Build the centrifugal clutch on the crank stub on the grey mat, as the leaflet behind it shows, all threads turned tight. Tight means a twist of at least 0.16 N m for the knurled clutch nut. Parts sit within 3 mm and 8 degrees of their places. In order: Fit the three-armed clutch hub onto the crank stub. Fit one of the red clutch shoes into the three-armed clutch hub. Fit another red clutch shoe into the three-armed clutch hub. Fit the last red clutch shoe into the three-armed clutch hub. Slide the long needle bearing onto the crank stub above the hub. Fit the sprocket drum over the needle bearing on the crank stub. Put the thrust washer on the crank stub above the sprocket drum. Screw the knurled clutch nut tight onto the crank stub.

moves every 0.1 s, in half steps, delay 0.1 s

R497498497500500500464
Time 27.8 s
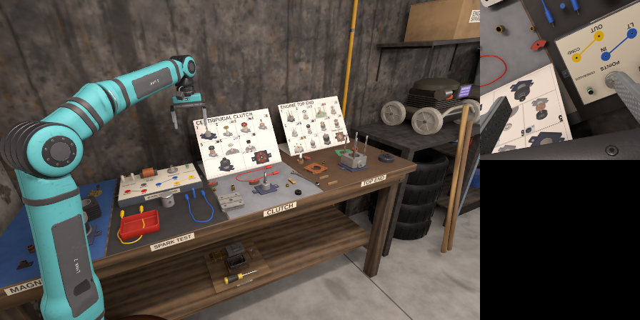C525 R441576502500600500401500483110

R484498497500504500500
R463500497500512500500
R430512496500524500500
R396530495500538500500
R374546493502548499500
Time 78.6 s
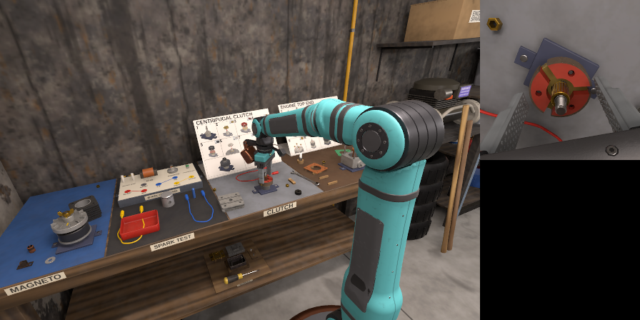C525 R516636488500600500452500412086

R501488497
R501472497
R524460496
R559458493
R603462490
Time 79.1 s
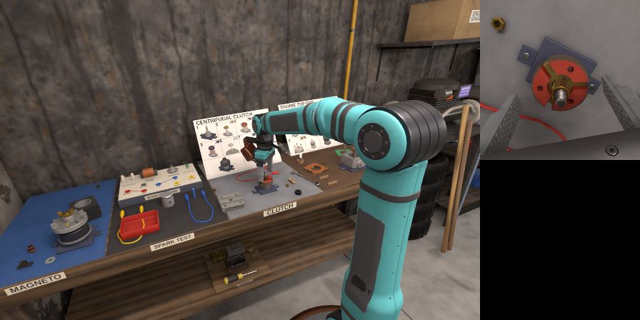C525 R518631488500600500452500412086

R632470488
R648476487
R653480487
R656482490
R657484492
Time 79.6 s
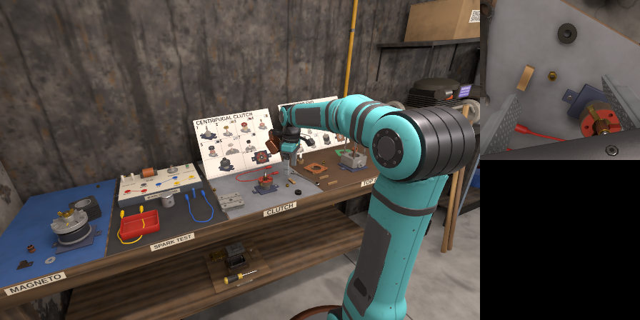C525 R549625486499600500452499412086

R657486492
R657486492
R656486496
R656486501
R656486507
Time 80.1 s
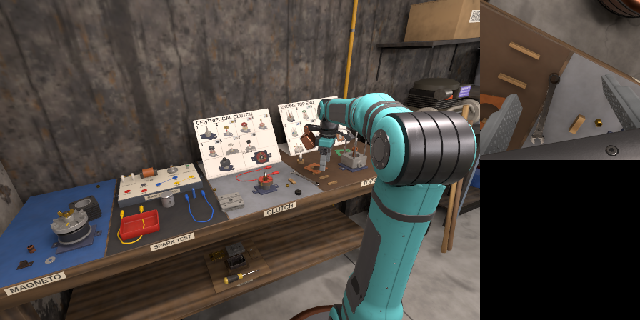C525 R585622485498600500452499412086

R656488514
R654488525
R650488539
R644490556
R639492571
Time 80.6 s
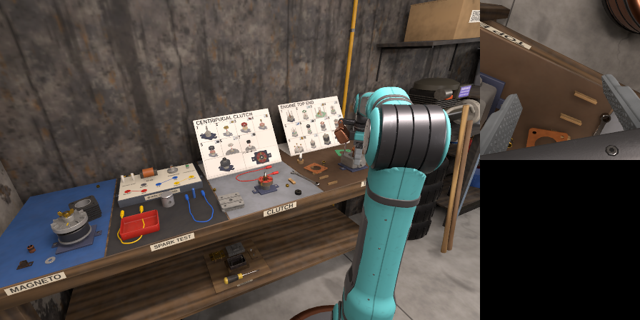C525 R620619491498600500452499412086

R629494585
R622494596
R616498603
R611502606501498497500
R606508610
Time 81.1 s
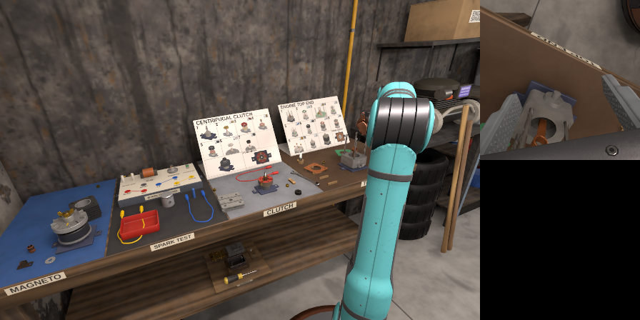C525 R649618512499600500452499412086

R602514612
R600530611
R592550607
R574568586
R546580556
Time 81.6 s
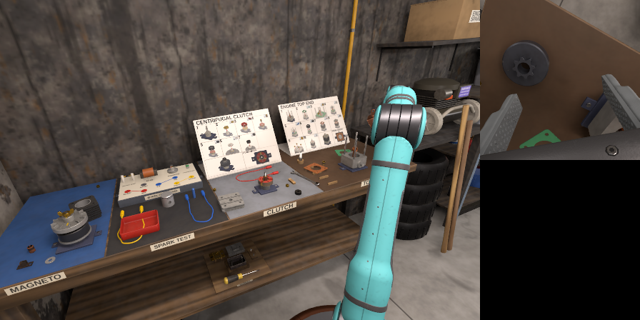C525 R673625538499600500453499412086

R522568526
R505540509
R500514500
hold
hold
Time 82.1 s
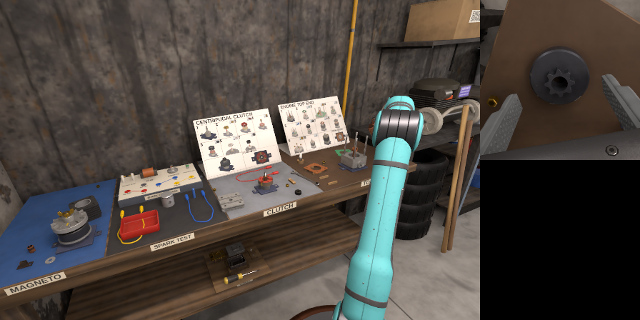C525 R677637543500600500453500412086

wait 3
R497496499
R497496497
hold
R497496497
hold
hold
R502510499
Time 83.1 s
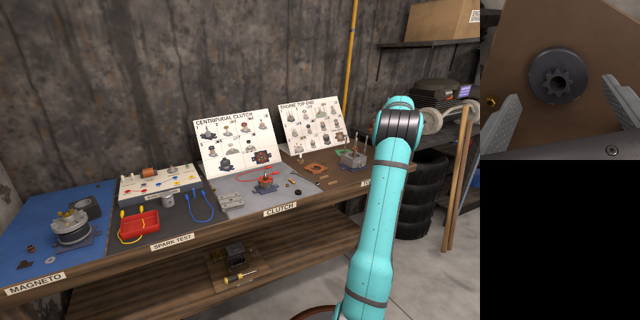C525 R677637543500600500453500412086

R504526499
R504538499
R501538497
R499532498
R499528498
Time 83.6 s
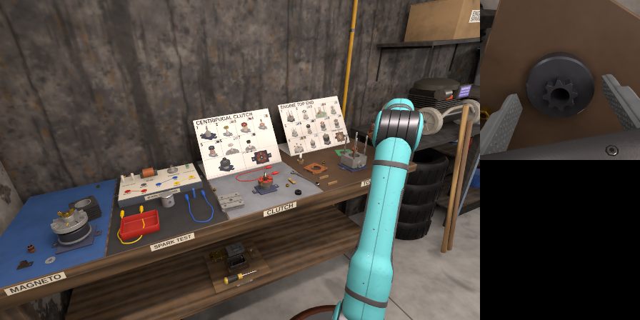C525 R677645543500600500453500412086

R497518499
hold
R497500499
R499498498
hold
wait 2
